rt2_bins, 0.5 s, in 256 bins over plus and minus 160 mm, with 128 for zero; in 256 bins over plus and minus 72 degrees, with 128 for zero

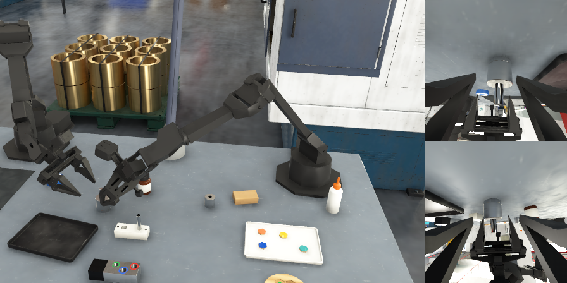R 325 -158 57, 14 82 -55, -98 17 2, 66. L 339 -83 45, -13 -63 -76, 98 -18 -2, 58. Camera 1200 336 724, -87 -14 -48, -17 98 3

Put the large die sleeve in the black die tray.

0 128 128 128 128 128 128 0 135 145 149 128 128 129 115
